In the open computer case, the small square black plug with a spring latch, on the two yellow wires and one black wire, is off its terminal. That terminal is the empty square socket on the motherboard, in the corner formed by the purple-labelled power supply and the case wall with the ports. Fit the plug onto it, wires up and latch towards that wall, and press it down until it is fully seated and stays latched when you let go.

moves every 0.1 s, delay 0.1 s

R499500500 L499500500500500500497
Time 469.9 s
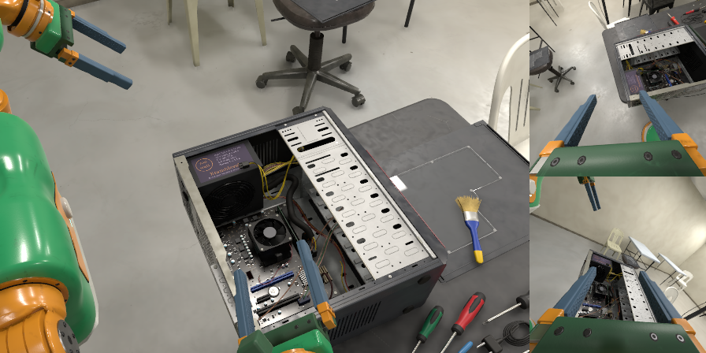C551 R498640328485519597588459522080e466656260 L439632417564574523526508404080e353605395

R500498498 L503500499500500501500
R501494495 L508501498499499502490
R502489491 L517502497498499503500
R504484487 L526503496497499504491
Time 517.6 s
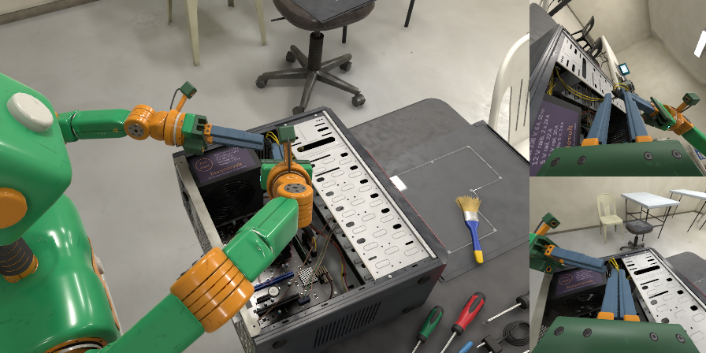C551 R504669405494545589600507503001e481626310 L497671407598507482499408461023e387674420

L505500497
hold
L500499498
hold
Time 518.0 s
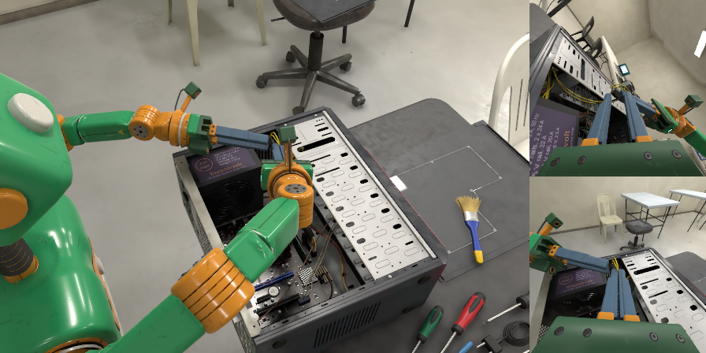C551 R504670404494545589600507503001e481626310 L499671407598507482499408461023e389676420

hold
hold
hold
L499500498500500500503
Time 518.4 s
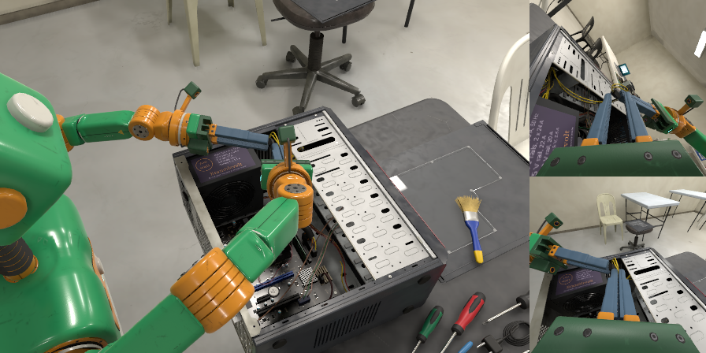C551 R504670404494545589600507503001e481626310 L499671407598507482499408461023e390676420

L498500499
L497500499500500500506
L496500499
L495499499500500500505
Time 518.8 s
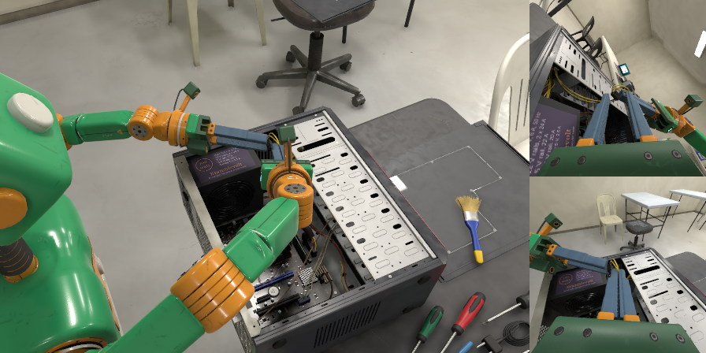C551 R504670404494545589600507503001e481626310 L498671407598507482499408461030e389676420

L494500499
L495500499500500500503
L496500499
L496500499
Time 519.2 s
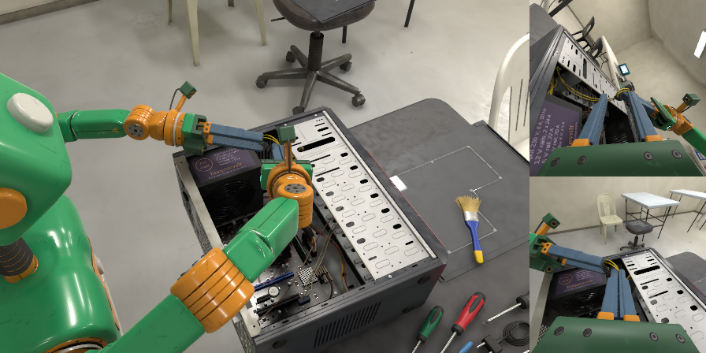C551 R504670404494545589600507503001e481626310 L496671408598507482499408461038e386673420

hold
hold
hold
hold
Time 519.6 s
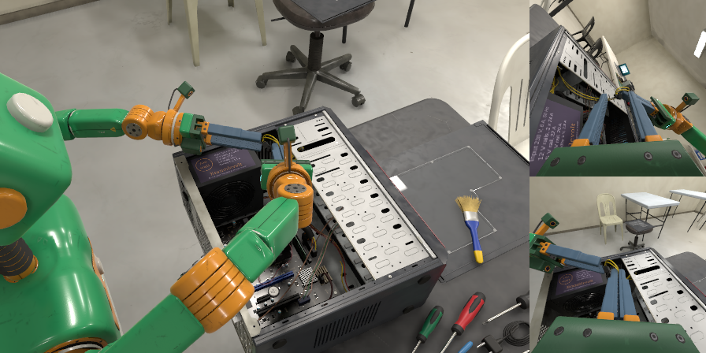C551 R504670404494545589600507503001e481626310 L495671408598507482499408461038e385672420

hold
hold
R499499500 L498498499
R498498501 L497497501500501499500
R497498503e500504503 L495497504500501498500e497499500
